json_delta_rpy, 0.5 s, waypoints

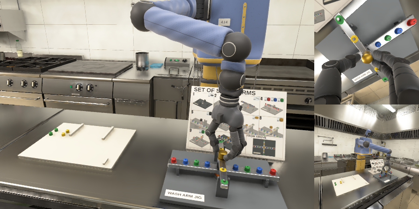R 857 -84 130, 0 0 -100, 65 76 0, 32, tips 0 -28 176, 15 26 178, -15 26 178. Base. Camera 1563 -193 565, -92 -17 -36, -18 98 0

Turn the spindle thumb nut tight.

{"arm": {"position": {"x": 2.3, "y": -1.6, "z": 0.0}, "rotation": {"roll": 0.1, "pitch": 0.0, "yaw": 56.5}, "grip": 0.22, "thumb": {"thumb_x": 0.0, "thumb_y": -1.1, "thumb_z": 0.0}, "index": {"index_x": 0.0, "index_y": 0.9, "index_z": 0.0}, "middle": {"middle_x": 0.0, "middle_y": 0.1, "middle_z": -0.1}}, "base": {"forward": 0.1, "left": 0.5, "turn_left": 0.0}}
